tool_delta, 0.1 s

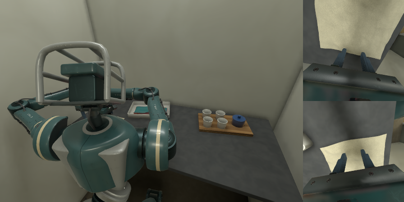R -313 569 774, 0 100 0, -37 0 -93, 44. L -488 569 849, 0 100 0, -39 0 -92, 44. Base. Camera 635, -3 49 87, 100 6 0

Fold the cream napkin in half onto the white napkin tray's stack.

R499501521 L500500522 B500500500
